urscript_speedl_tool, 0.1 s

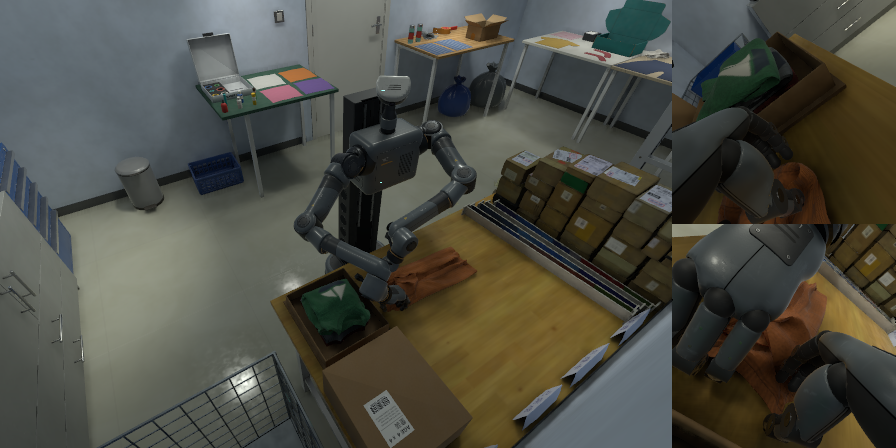R 198 1084 728, 1 100 0, 87 -1 49, 37, tips 17 20 123, 26 74 124, 6 73 124, -15 74 121. L 154 1084 828, 0 100 0, 83 -1 55, 35, tips 17 -21 123, 26 -72 125, 6 -73 124, -15 -73 121. Base. Camera 1103, 0 68 73, 100 0 0

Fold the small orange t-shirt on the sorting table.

speedl(in_tool([0.000, 0.000, 0.000, 0.00, 0.00, 0.00]), a=5) # right
rq_move(156) # right
set_thumb([0.000, 0.000, 0.000]) # right
set_index([0.000, 0.000, 0.000]) # right
set_middle([0.000, 0.000, 0.000]) # right
set_ring([0.000, 0.000, 0.000]) # right
speedl(in_tool([0.000, 0.000, 0.000, 0.00, 0.00, 0.00]), a=5) # left
rq_move(161) # left
set_thumb([0.000, 0.000, 0.000]) # left
set_index([0.000, 0.000, 0.000]) # left
set_middle([0.000, 0.000, 0.000]) # left
set_ring([0.000, 0.000, 0.000]) # left
set_base([0.000, 0.000, 0.00])
